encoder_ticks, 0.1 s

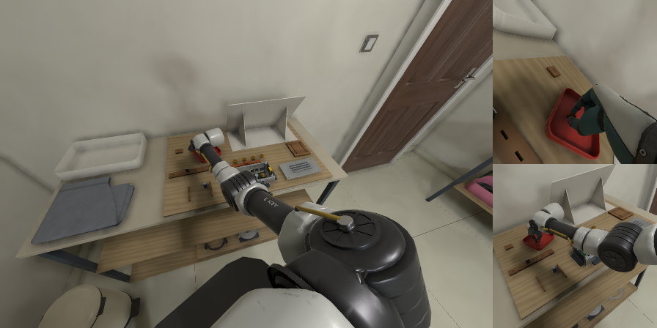R joints 51 6 41 7 -45 -5, 719 -295 45, 16 0 -99, 99 -2 16, 0, tips 15 39 124, 16 59 125, 7 46 63, -10 43 56, -22 42 51. Torso joints 357. Base. Head -39 45. Camera 71 -54 658, 52 -44 -73, -63 -78 2
2626,2118,2518,2130,1541,1996,0,15,39,124,16,59,125,7,46,63,-10,43,56,-22,42,51,357,0,0,2048,1604,2565

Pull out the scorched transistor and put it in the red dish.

2625,2118,2518,2130,1541,1996,12,15,28,124,15,68,125,7,45,67,-10,40,60,-22,41,54,357,0,0,2048,1605,2564
